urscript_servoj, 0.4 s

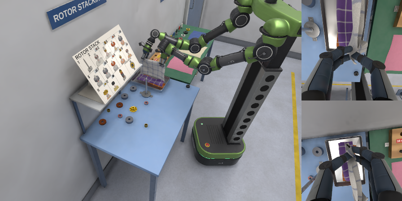R joints 7 43 67 31 -80 109, 786 -267 191, 24 -14 -96, -48 -88 0, 0, tips 0 -5 142, 12 7 144, -12 6 144. L joints -30 47 59 40 -96 97, 627 -179 190, 11 -6 -99, -48 -88 0, 0, tips 0 6 141, 12 -6 144, -12 -7 144. Torso joints 638. Base. Camera 776 1235 1153, -3 -71 -70, -100 2 2
servoj([0.1227, 0.7461, 1.1621, 0.5483, -1.4003, 1.8962]) # right
rq_move(255) # right
set_thumb([0.000, -0.005, 0.142]) # right
set_index([0.012, 0.007, 0.144]) # right
set_middle([-0.012, 0.006, 0.144]) # right
servoj([-0.5281, 0.8248, 1.0328, 0.7014, -1.6780, 1.6915]) # left
rq_move(255) # left
set_thumb([0.000, 0.006, 0.141]) # left
set_index([0.012, -0.006, 0.144]) # left
set_middle([-0.012, -0.007, 0.144]) # left
set_torso([0.638])
set_base([0.000, 0.000, 0.0000])

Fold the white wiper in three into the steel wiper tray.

servoj([0.1682, 0.7022, 1.2164, 0.5470, -1.4138, 1.9000]) # right
set_thumb([0.000, 0.011, 0.132]) # right
set_index([0.012, -0.007, 0.138]) # right
set_middle([-0.012, -0.007, 0.138]) # right
servoj([-0.5670, 0.8403, 0.9785, 0.7003, -1.6506, 1.6666]) # left
set_thumb([0.000, -0.010, 0.132]) # left
set_index([0.012, 0.007, 0.137]) # left
set_middle([-0.012, 0.006, 0.138]) # left
set_base([0.000, 0.000, -0.0002])
